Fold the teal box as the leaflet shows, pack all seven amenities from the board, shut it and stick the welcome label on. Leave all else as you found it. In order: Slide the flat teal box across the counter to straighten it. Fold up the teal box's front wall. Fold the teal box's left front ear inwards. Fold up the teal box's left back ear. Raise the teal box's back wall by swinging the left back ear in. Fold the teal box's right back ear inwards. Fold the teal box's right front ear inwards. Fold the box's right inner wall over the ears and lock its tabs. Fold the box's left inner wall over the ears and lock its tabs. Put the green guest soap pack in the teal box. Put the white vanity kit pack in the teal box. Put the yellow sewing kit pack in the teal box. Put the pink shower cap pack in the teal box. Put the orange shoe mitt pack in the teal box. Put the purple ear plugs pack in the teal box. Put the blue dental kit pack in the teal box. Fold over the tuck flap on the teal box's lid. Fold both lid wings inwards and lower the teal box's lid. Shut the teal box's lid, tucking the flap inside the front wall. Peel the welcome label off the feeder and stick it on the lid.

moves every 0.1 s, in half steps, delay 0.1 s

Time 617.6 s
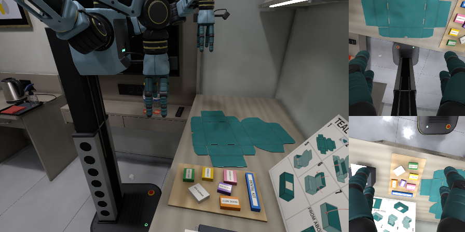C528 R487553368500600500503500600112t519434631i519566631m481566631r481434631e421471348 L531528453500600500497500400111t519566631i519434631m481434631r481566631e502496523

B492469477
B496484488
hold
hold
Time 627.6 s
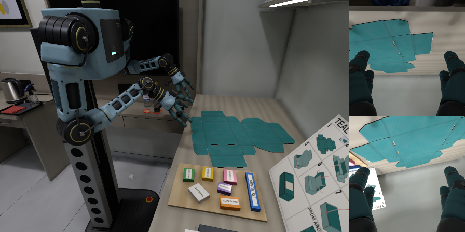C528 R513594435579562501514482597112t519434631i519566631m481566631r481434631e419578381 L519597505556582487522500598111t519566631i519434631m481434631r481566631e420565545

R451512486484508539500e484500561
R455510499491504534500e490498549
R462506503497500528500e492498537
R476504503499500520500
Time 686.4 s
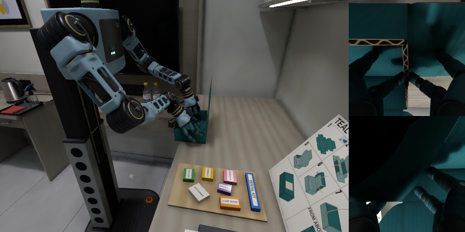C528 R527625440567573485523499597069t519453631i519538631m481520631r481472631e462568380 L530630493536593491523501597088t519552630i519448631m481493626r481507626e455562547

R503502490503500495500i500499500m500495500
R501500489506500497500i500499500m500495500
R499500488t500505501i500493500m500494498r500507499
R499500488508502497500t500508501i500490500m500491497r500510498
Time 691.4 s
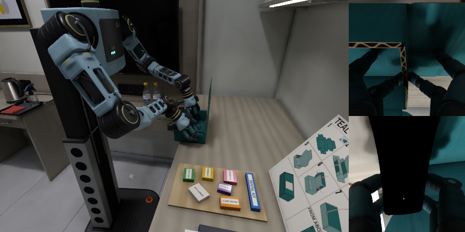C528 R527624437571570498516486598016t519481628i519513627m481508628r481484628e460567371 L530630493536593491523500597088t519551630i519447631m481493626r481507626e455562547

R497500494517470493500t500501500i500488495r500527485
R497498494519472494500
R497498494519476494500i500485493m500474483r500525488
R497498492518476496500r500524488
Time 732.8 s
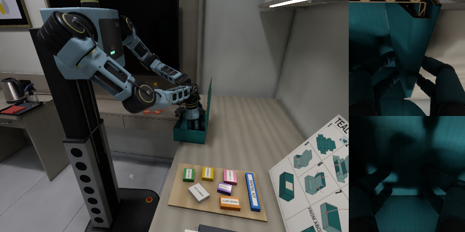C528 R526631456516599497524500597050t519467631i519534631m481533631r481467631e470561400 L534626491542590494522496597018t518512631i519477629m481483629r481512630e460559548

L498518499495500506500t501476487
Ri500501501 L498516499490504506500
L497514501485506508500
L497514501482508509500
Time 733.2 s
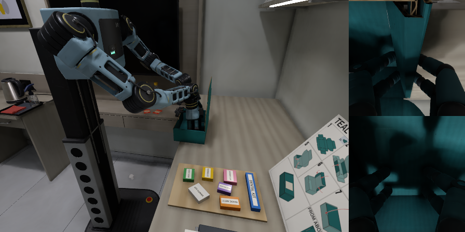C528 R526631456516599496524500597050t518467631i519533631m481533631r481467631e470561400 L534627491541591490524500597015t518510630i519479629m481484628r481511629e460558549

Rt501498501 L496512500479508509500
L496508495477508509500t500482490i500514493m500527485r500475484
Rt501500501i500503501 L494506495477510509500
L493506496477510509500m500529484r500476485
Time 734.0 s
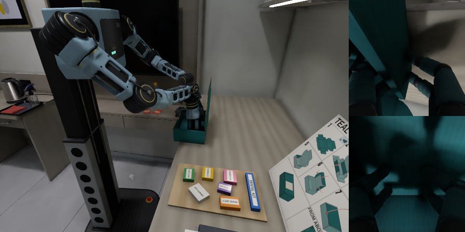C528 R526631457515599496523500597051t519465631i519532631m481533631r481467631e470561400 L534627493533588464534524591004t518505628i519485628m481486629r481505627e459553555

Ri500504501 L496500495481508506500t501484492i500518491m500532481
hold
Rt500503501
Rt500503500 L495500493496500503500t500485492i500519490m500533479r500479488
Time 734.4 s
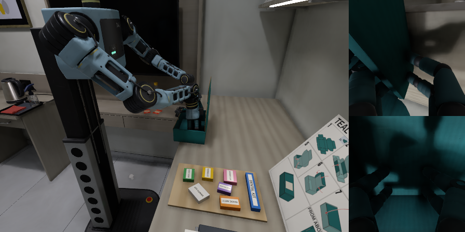C528 R526631457515599496523501597051t519465632i519532631m481533631r481467631e470561400 L534627493529585456537533587004t519504628i519484629m481485630r481504626e459552556

Ri500504501 L495500493496500503500
Rt500503500i500504501
hold
hold
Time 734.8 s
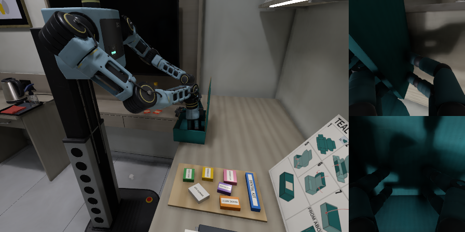C528 R526631456515599496523500597051t519466631i519533631m481533631r481467631e470561400 L534627493529585455537533587004t518504628i519484629m481485630r481505627e459552556

Rt500504500 L496500491505492494500t500490495i500513493m500527485r500485493
L494500490512482481500t500493497i500508496m500522488r500490496
Ri500504501 L495500488518476473500t500495498i500504497m500519490r500493498
L496500487518474471500t500497500i500502499m500517492r500495499
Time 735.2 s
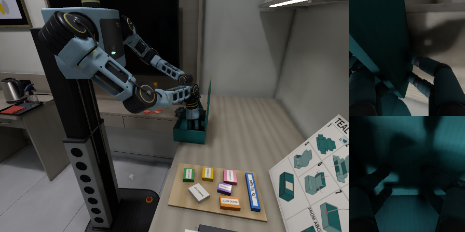C528 R526631456515599496523500597051t519466631i519533631m481533631r481467631e470561400 L534627493536585461534527590005t518505628i519484628m481485630r481505627e458552556

Ri500504501 L498500487516476470500t500497500i500499500m500516493r500496499
Rt500504500 L499502488513478466500t500498500i500497501m500514494r500497499
L501504489511484465500i500496501m500513494r500497499
L501504489510490464500i500496501r500498499
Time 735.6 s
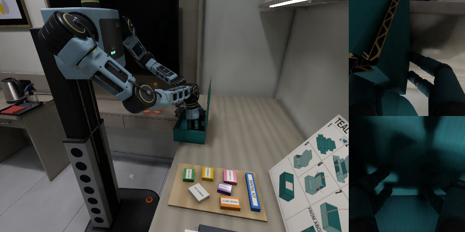C528 R526631456515599496524500597051t519466631i519533631m481533631r481467631e470561400 L534627492555580476525512596009t518508630i519483628m481486630r481507629e452557554

L501506489509496466500m500511495
Ri500503501 L503508490506498467500t500496499i500498501
L503510490504498475500i500498500m500509496
L502512492501498480500
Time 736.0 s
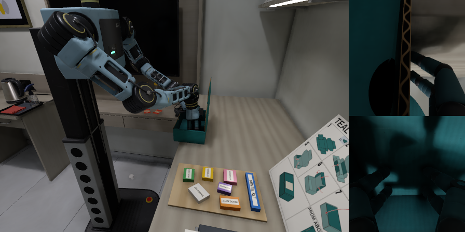C528 R525631456515599496524500597051t519467631i519534631m481533631r481467631e470561400 L534628492569570481524502597012t518509630i519480629m481487629r481509630e444562551

L502516492498498486500
Rt500504500 L504520493496498487500t500495498m500505499r500494497
L504522493496498487500
hold
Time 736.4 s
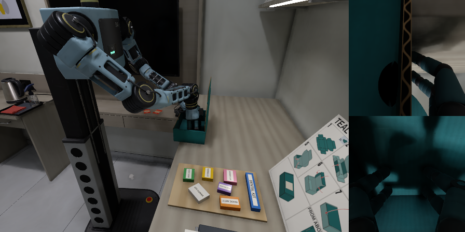C528 R525631456516599496524500597051t518467631i519534631m481533631r481467631e470561400 L534628492571568482524500597013t518508630i519479629m481487629r481509630e443563549

Ri500502501
Rt500504501
hold
Ri500501501
R500500500 L502518492
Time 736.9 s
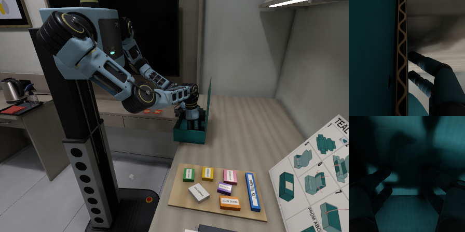C528 R525630456516599496524500597051t518468631i519534631m481533631r481467631e470561400 L534628492571568483525498597013t518508630i519479629m481487629r481509629e443563550

R500472500 L502516492
R498440499i500500501 L504512493
R498416499t500499500i500499500 L504508493
R495410497t500497499i500498499 L504504493
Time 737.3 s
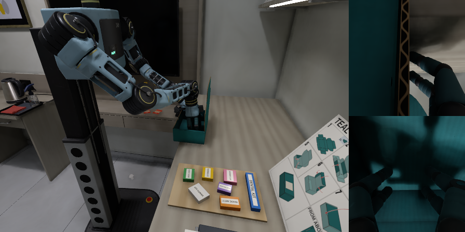C528 R525625456516599496524500597048t518471632i519535632m481533631r481467631e470562398 L534628492571568482525500597013t518508630i519479629m481487629r481509629e443563550

R493412492 L504502493
R488420480499500497500t500498499 L506502492
R479432462498500495500 L508502489
R473446448497500492500t500499500 L511504488
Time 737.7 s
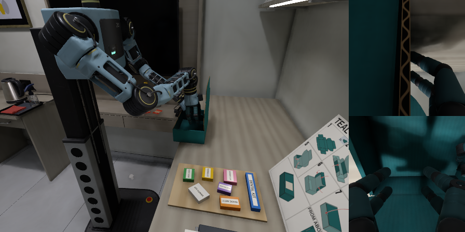C528 R524610455518598497524499597049t518468631i519533631m481533631r481467631e471561394 L534627491573566481524501597013t518508630i519479629m481486630r481508629e442564550

R469454439496500491500e491508435 L511504488
R468458436496500491500 L512504486
R467460438496500491500 L516506483
R469460439497500492500 L520506479
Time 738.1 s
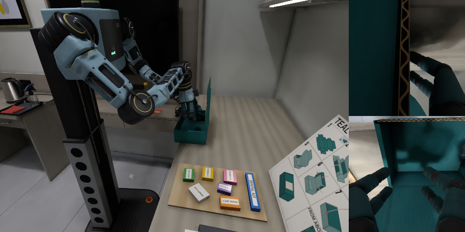C528 R519602445523597495523499597050t518467631i519533631m481533631r481467631e470563384 L536627490573565482524500597012t519507630i519479629m481486630r481508629e442565548

R469460439497500492500 L524504476
R472460438497500492500 L526506473i500499500m500508497
R470462437496500491500 L525506475r500496498
R469462439496500491500 L522506475
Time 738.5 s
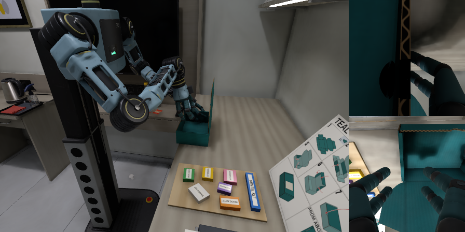C528 R514595435529596495523499597050t518467631i519533631m481533631r481467631e467563373 L539627486573566482524501597013t519507630i519478629m481485630r481508629e445566545

R468460440496500491500 L523504478
R470460441496500491500 L523504478
R471460440496502491500 L523504478
R475468449 L519504481
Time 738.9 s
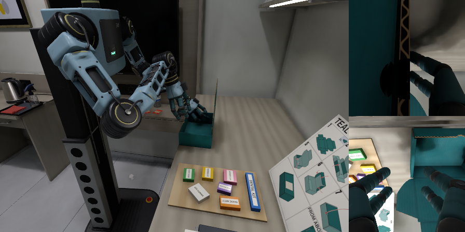C528 R508588426534594493522499597050t518467631i519533631m481533631r481467631e463562364 L542627483573566482524501597013t519507630i519478629m481485630r481507629e448568542

R484480467 L514504487
R493492487498500499500
Lm500509496
R500500500
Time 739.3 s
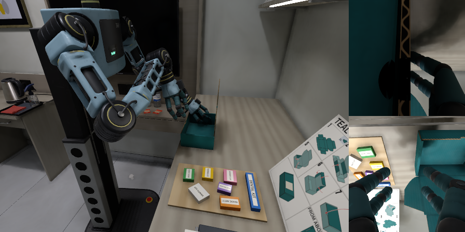C528 R506585420536593492523499597050t518467631i519533631m481533631r481467631e460561358 L544627481573566482524500597013t519507630i519478629m481485630r481507629e449569540

hold
Lt500498499m500507497r500498499
R498500499 Lt500499500m500502499r500499500
Lt500501500i500499500m500499500r500501500
L503504499t500503500i500497500m500497500r500503500
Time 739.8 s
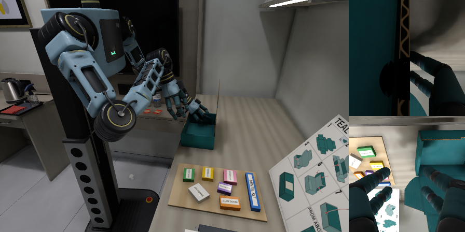C528 R506585420536593492523500597050t518467631i519533631m481533631r481467631e461561358 L544627481573566482524500597013t519508630i519478629m481485630r481508629e449569540

L501504498t500505500i500494500m500495500r500505500
Lt500519500i500487501m500485500r500517501
Lt500517501i500490502m500488501r500516502
Lt500513501i500496502m500493501r500514502
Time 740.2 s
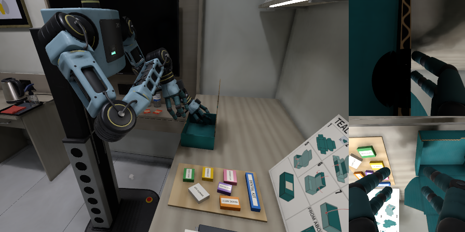C528 R506585420536593492523500597050t518467631i519533631m481533631r481467631e461561358 L544627481574565482524501597033t519519630i519470630m481476630r481517630e449569540

Li500503501
Li500506500
Lt500501500
L500504500
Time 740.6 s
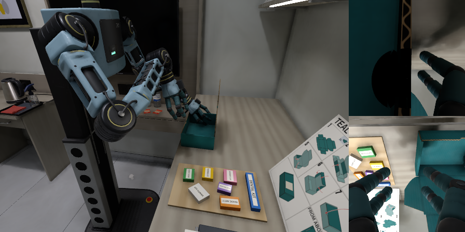C528 R506585420536593492523500597050t518467631i519533631m481533631r481467631e461561358 L544627481574565481524501597040t519527631i519470631m481472631r481527631e449569540

L500498500499498497500i500501500r500501500
L495480502501498503500
L489458503503498508500
L483436502504500513500
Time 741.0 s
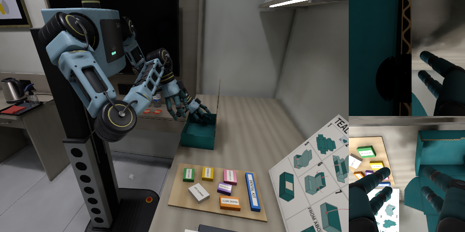C528 R506585420536593492523500597050t518467631i519533631m481533631r481467631e461561358 L544625481573566482523501597039t519528631i519472631m481472631r481528631e449569540

L478426504505500521500
L472420510506500523500
L468418517507500526500
L460414529506500528500
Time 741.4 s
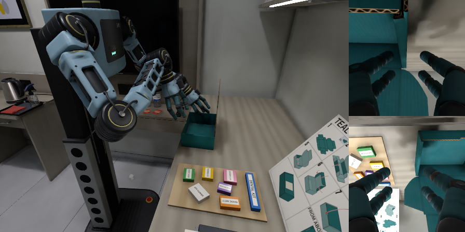C528 R506585420536593492523500597050t518467631i519533631m481533631r481467631e460561358 L540613483565574485522500597040t519528631i519472631m481472631r481528631e452565546

L455412539507500531500e514458543
L447410549506500532500
L445408553507500533500
L443408554507502533500
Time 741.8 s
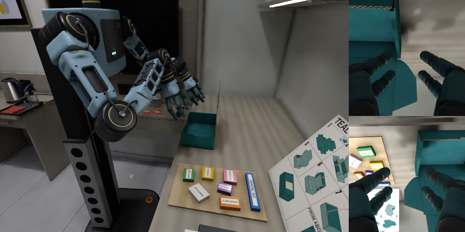C528 R506585420536593492523500597050t518467631i519533631m481533631r481467631e460561358 L532599490552585488522501598039t519528631i519472631m481472631r481528631e454557553

L446414551508502531500
L461438536506500523500
L478468520
hold
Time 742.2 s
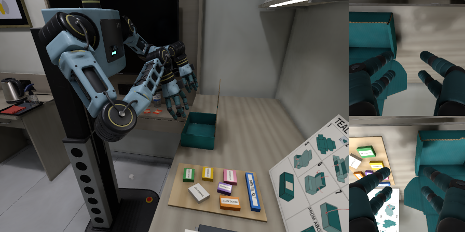C528 R506585421536593492523500597050t518467631i519533631m481533631r481467631e460561358 L524586498538592491522501597039t519528631i519472631m481472631r481528631e455548560

hold
L498498499
hold
hold
B501500501
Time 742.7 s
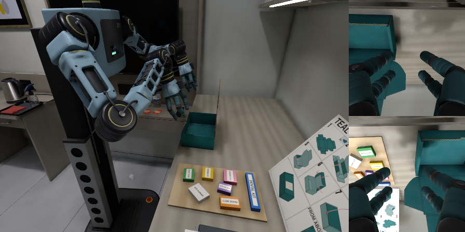C528 R506585421536593492523500597050t518467631i519533631m481533631r481467631e460561358 L524585498536593491522500598039t519528631i519472631m481472631r481528631e456548561

B508500505
B520500513
B532500519
B535500521
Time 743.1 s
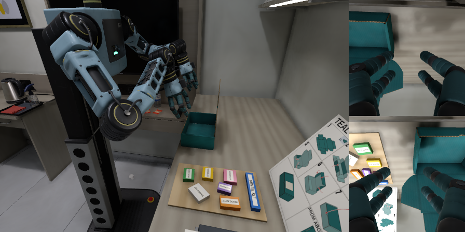C528 R510585422537593493521500598050t518467631i519533631m481533631r481467631e465561359 L526585500537593492520500598039t519528631i519472631m481472631r481528631e458548561

B529500518
B516500510
hold
hold
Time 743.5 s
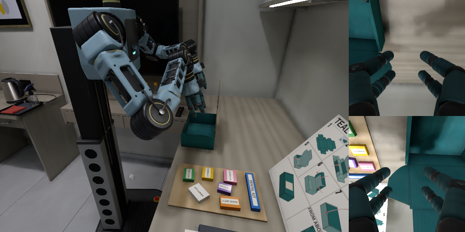C528 R525586426536593494517500599050t518467631i519533631m481533631r481467631e481561361 L538586504536593494516501599039t519528631i519472631m481472631r481528631e463548562

hold
hold
hold
hold
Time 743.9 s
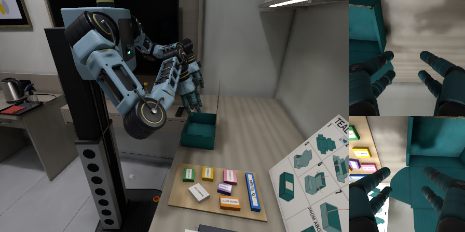C528 R522585426537593494517500599050t518467631i519533631m481533631r481467631e481561361 L535585504537593494516500599039t519528631i519472631m481472631r481528631e463548562

hold
hold
hold
hold
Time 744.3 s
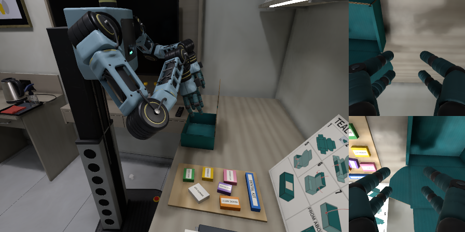C528 R522585426537593494517500599050t518467631i519533631m481533631r481467631e481561361 L535585504537593494516500599039t519528631i519472631m481472631r481528631e463548562

hold
hold
R498508499e500508500 L498506499e500508500
R496522498e500522500 L496522498e500524500
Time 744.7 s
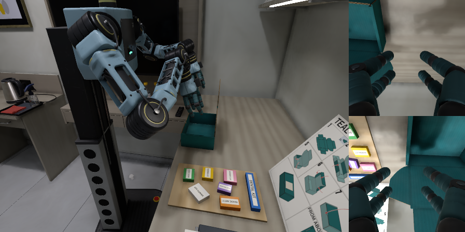C528 R523585426536593494517500599050t518467631i519533631m481533631r481467631e481561361 L536586504537593494516500599039t519528631i519472631m481472631r481528631e463548562

R496540498e500540500 L496538500e500540500
R496548498e500550500 L496550498e501552498
R498548499e502550501 L498548499e503552499
R498534499e502538501 L498536499e503540499
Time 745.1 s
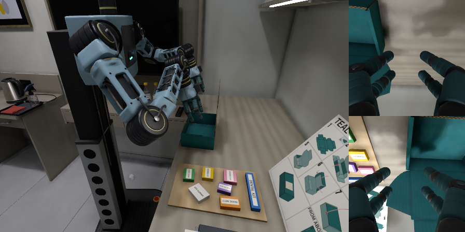C528 R522592426537593494517500599050t518467631i519533631m481533631r481467631e481566360 L535592504537593494516500599039t519528631i519472631m481472631r481528631e463553562

R498518499 L498516499
hold
hold
hold
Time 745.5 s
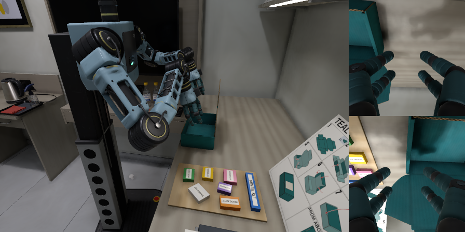C528 R522595426537593494517500599050t518467631i519533631m481533631r481467631e481571361 L535595504537593494516500599039t519528631i519472631m481472631r481528631e463558562

hold
R496506482502514501500t500499500i500501500m500501500
R491512466505530503500
R488516453506542505500
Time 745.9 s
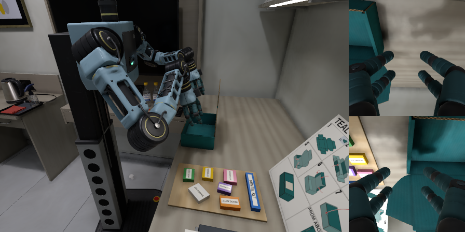C528 R522596424536593493520499598050t518467631i519533631m481533631r481467631e481571360 L535596504537593494516500599039t519528631i519472631m481472631r481528631e463558562

R487516448508546506500
R488516449506546505500
R488518449506546505500
R488518449506546505500
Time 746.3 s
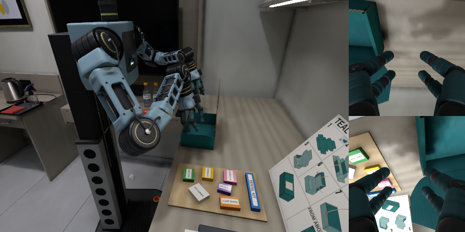C528 R520599416530595489545496589051t518466631i519534631m481533631r481467631e475573357 L535595504537593494516500599039t519528631i519472631m481472631r481528631e463558562

R488516449506546505500
R488516449507548504500
R489516451507548504500
R489518451506548505500e476492472
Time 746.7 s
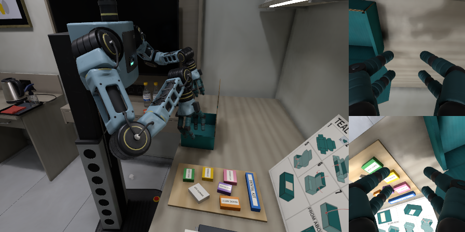C528 R518602407524596485568494573051t518466631i519534631m481533631r481467631e469574354 L535595504537593494516500599039t519528631i519472631m481472631r481528631e463558562

R488518453506546505500e488478462
R489518451506548505500e495464453
R489518451508548506500e495462453
R489516451508548506500e487470460
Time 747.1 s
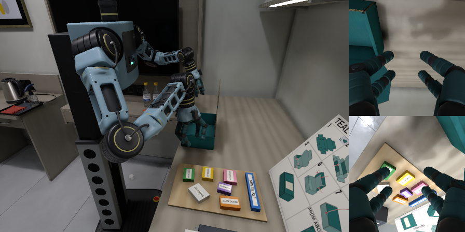C528 R516605399516597484586494551051t518466631i519534631m481533631r481467631e466571348 L535595504537593494516500599039t519528631i519472631m481472631r481528631e463558562

R488516453508548506500
R488516453506548505500
R488518453506548505500
R488518453506548505500
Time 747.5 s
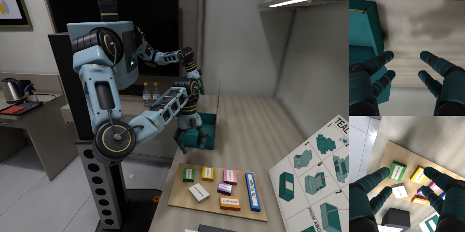C528 R515608391508598485597496524051t518466631i519534631m481533631r481467631e463567342 L535595504537593494516500599039t519528631i519472631m481472631r481528631e463558562

R489518451508548506500
R489518451508548506500
R490516454507544504500
R492510469504532502500
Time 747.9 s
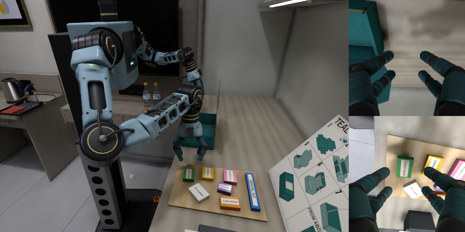C528 R513611383500599488600499496051t518466631i519534631m481533631r481467631e457566339 L535595504537593494516500599039t519528631i519472631m481472631r481528631e463558562

hold
hold
hold
hold
